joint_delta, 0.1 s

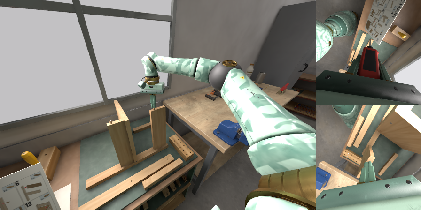R joints 114 37 -105 71 -109 117 -141, 546 -268 360, -10 3 -99, 71 70 -6, 0. L joints 116 53 -72 90 -122 143 93, 448 281 527, 6 -27 -96, 98 20 0, 42. Torso joints 368. Base. Head -31 32. Camera 130 -44 657, 73 -44 -53, -51 -86 0

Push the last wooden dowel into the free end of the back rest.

R482501499499501487504501 L504494497492498502497490 T499 B500500500
